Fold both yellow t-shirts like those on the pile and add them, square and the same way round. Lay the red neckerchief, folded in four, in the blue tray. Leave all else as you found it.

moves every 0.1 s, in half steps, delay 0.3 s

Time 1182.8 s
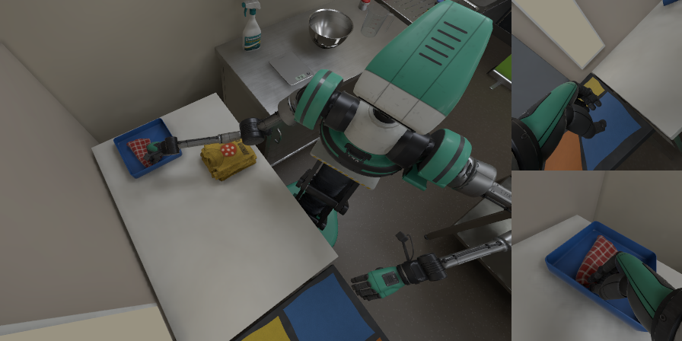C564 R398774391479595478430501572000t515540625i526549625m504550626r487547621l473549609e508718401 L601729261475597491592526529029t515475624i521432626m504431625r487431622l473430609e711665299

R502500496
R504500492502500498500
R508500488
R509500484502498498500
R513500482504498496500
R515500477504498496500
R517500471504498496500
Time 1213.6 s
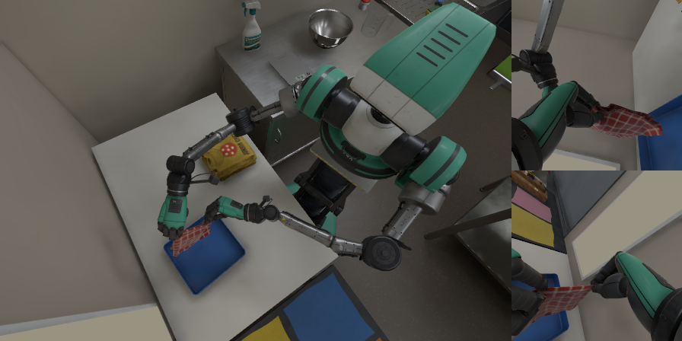C564 R452706293486592465504465406000t508540625i518549625m503553627r487547621l473549609e497698398 L472717312427561469565546439000t515460625i519446626m503450627r487452622l472451609e599685278

R484514499504482514500 L492490502514514492500
R484514499502482514500 L492490504514512492500
R484514501502484514500 L492488502514512490500
R486514502505488516500 L492488502512512488500
R488512502505490516500 L492488504512510486500
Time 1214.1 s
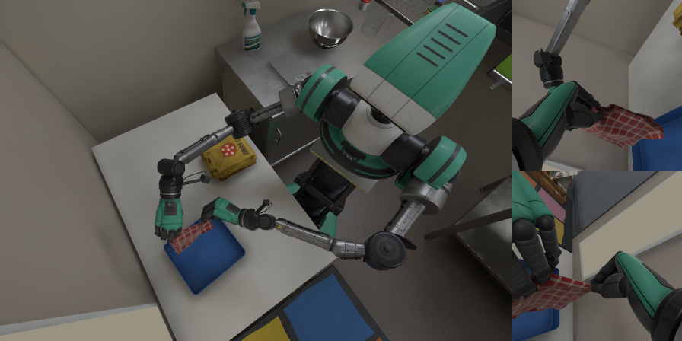C564 R448710292481592464524469408000t508540625i518549625m503553628r487547621l473549609e497696394 L470715313430570486561549438000t515460625i519446626m503449627r487452622l472451609e596674278

R490512500502492514500 L494490506510508486500
R490510500502494512500 L494490504508508488500
R490510502502494512500 L494490502506506490500
R492508502502496510500 L496490502506506490500
R494508502502496508500 L498494504504504492500
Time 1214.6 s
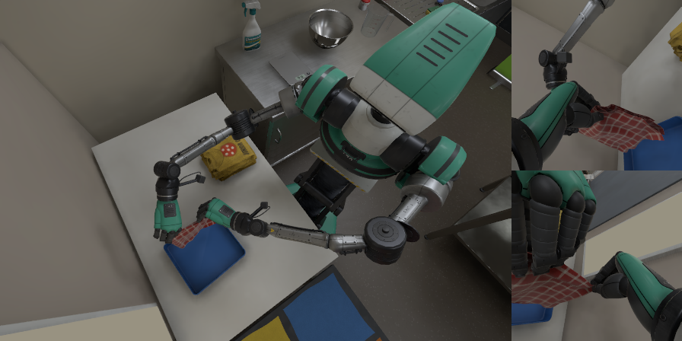C564 R445713292474590465536475410000t508540625i518549625m503553628r487547621l473549609e497695393 L468713313437578499561548437000t514459625i519446626m503449628r487452622l472451609e590660284

R496506502502498506500 L500496506504504494500e492498508
R496504500500498504500 L500496506
L500498504502502498500
R498502500500500502500
hold
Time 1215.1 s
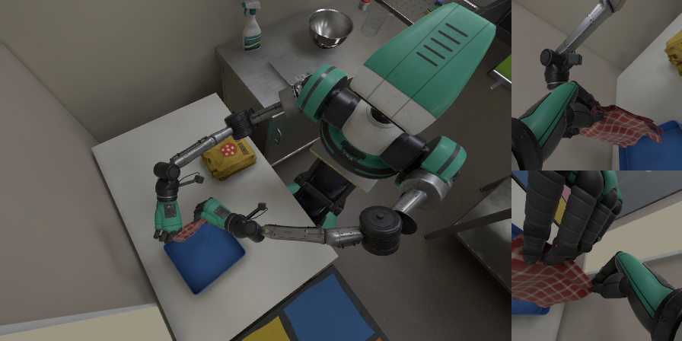C564 R443715293469588465541479411000t508540625i518549625m503553628r487547621l473549609e497695393 L467712314442581505561547436000t514459625i519446626m503449628r487452622l472451609e587656288

hold
hold
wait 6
R498502500 L500502504e502506498
R496504500 L498506504e498510500
R494506502 L496508504498500498500e498512502
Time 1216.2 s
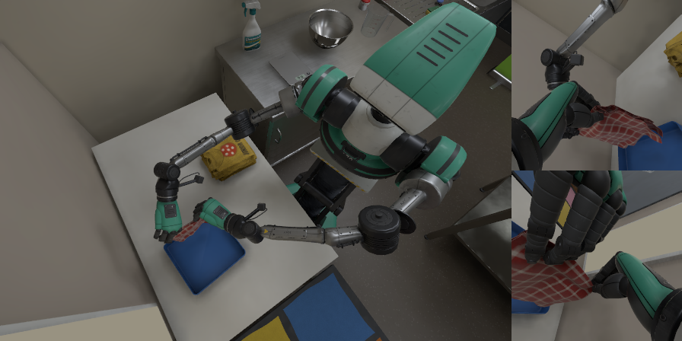C564 R443715293469588465541479411000t508540625i518549625m503553628r487547621l473549609e497695393 L467712314443582505561547436000t514459625i519446626m503449628r487452622l472451609e586656288

R492506504498500502500 L494510506
R490508504 L490512506
R490512506 L488518504498498498500
R490514506500502502500 L488520504
R490516504 L490522504498498498500
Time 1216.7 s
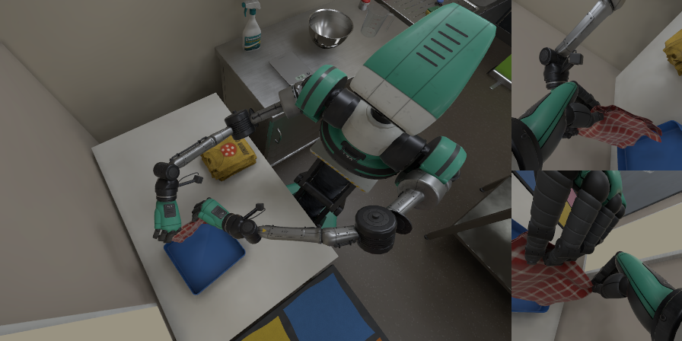C564 R442716294468588464541479411000t508540625i518549625m503553628r487547621l473549609e497695393 L465714314443582505561546436000t514459625i519446627m503449628r487452622l472451609e585660289

R492518504500500502500 L492524506e490526510
R494518504 L492526504498500500500e492530510
R494520504 L492528504498500500500e492530512
R494522502 L494530504e492528512
R494524502t509527489 L494528504498500498500e494526514
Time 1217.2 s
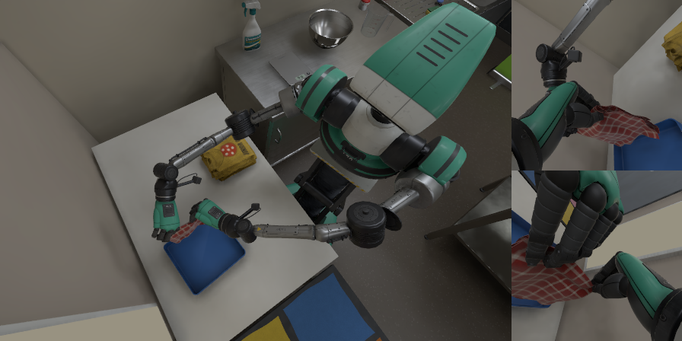C564 R440721295467587464541479411000t508540625i518549625m503553628r487547621l473549609e497696394 L462720315445583503562544436000t514459625i519446627m503449627r487452622l472451609e582665293

R494524502 L496528504
R496524502 L498530504
R498522502 L498528502
R498522500 L498526502498498500500
R500524498 L502526498
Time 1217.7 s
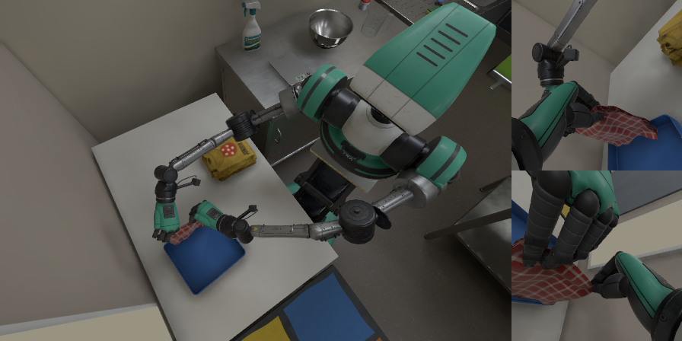C564 R438727296467587464541479411000t508540625i518549625m503553628r487547621l473549609e498698393 L460728316446584502563543435000t514459625i519446627m503449627r487452622l472451609e580672297

R504524494 L506526494e506526498
R506522492 L510526490e508526494
R508520490 L512520486500500500500e510520488
R512516486 L515514483
R515512481 L517512481
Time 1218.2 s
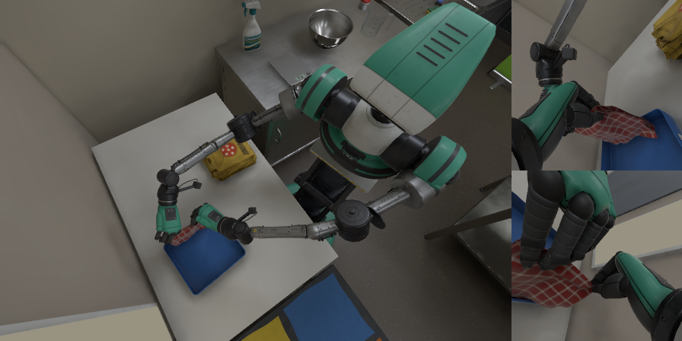C564 R439734295467587464541479411000t508540625i518549625m503553628r487547621l473549609e499700392 L461735315446584501563542435000t514459625i519446627m503449627r487452622l472451609e580678298

R515508479498500502500 L517510479
R515512479 L519510479
R515512481 L517510481
R515512481 L517510481502500500500e517516481
R515514481 L516512485e518520485
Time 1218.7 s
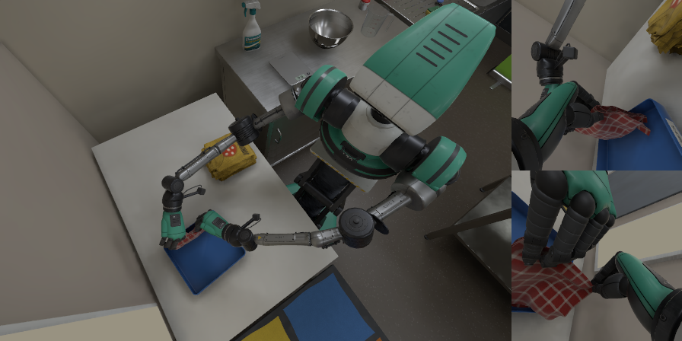C564 R443737290466587464541479411000t508540625i518549625m503553628r487547621l473549609e501702390 L465738310445584501563542435000t514459625i519446627m503449627r487452622l472451609e584680293

R515514479 L515512483
R513514482 L516512485502500502500
R513514482 L515512483
R515514481 L514512486
R515514481 L514512486
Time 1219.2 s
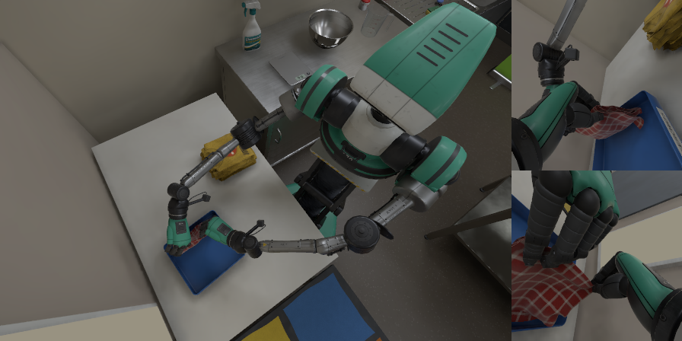C564 R447741285466587464541479411000t508540625i518549625m503553628r487547621l473549609e503703388 L469741305445583502563543436000t514459625i519446627m503449627r487452622l472451609e588684289

R513516482 L516514485
R513516482498500500500 L516514485500500502500
R511514484 L514514486502500502500
R512514486 L512512488
R510512488 L510510490
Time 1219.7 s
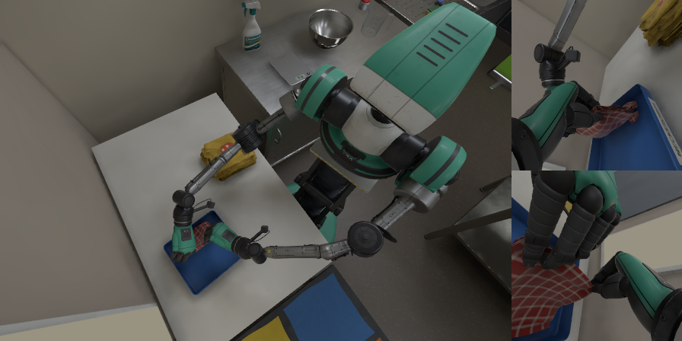C564 R450745281467587464541479411000t508540625i518549625m503553628r487547621l473549609e504704385 L472744301445583503563544436000t514459625i519446627m503449627r487452622l472451609e590686287

R508510490498500500500 L510508492
R506508492 L508508494
R506508492 L506506496
L504502498
R502502498 L502500498
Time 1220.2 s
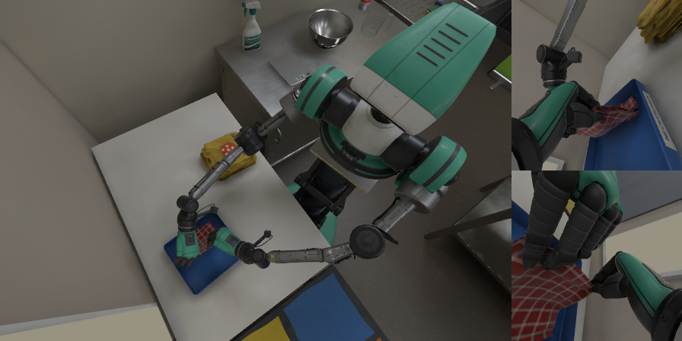C564 R453748278467587463541478411000t508540625i518549625m503553628r487547621l473549609e506705383 L475748298444583503562545436000t514459625i519446627m503449627r487452622l472451609e593688286

L502500500
hold
hold
hold
R498498500 L500498502
R496496502 L498494504
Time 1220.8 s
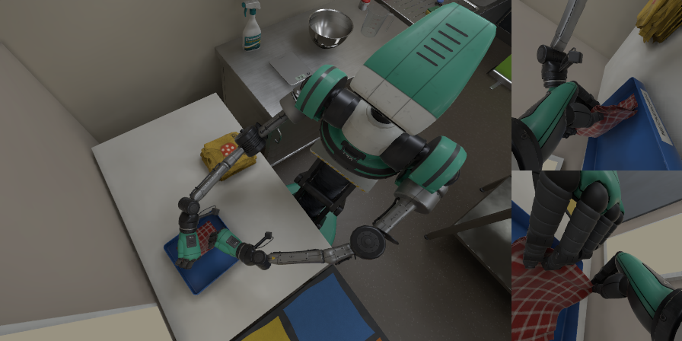C564 R454750277467587463541478411000t508540625i518549625m503553628r487547621l473549609e507706382 L475748297444583503562545436000t514459625i519446627m503449627r487452622l472451609e593689285

R496490504 L496490506
R494486506 L496488506
R492484508 L494484508
R490480510 L492480510
R488476514 L490476514
R487472516502500500500 L488474514
R487470518 L487470516
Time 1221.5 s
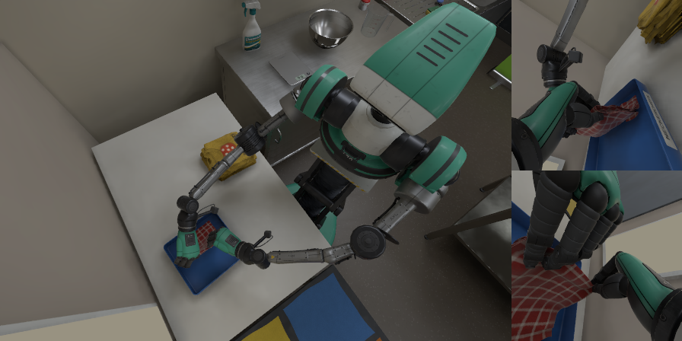C564 R453747278467587463541478411000t508540625i518549625m503553628r487547621l473549609e506705384 L474746298444583503562545436000t514459625i519446627m503449627r487452622l472451609e592687285

R487466518 L487468516
R485466521e485486517 L487468518
R485466521500498500500e484484515 L487468518
R487468520 L487470518
R489468518 L487470518
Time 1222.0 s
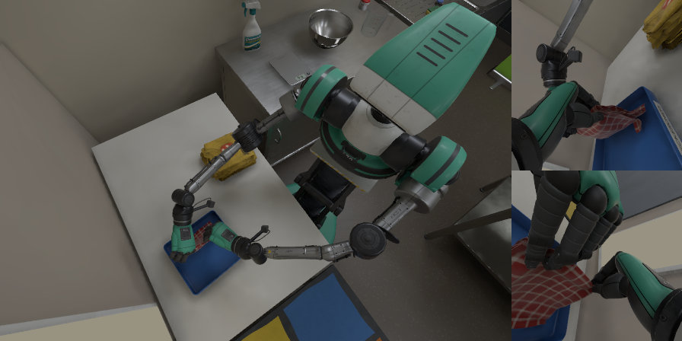C564 R450741282467587464541479411000t508540625i518549625m503553628r487547621l473549609e504704386 L471740302444583503562545436000t514459625i519446627m503449627r487452622l472451609e591684286

R487466518502500498500 L489470518498496502500
R487462518 L489466518496494502500
R487462520500500500500 L489466518496496502500
R487462520 L489464518498496504500
R487464518 L489468520498494504500
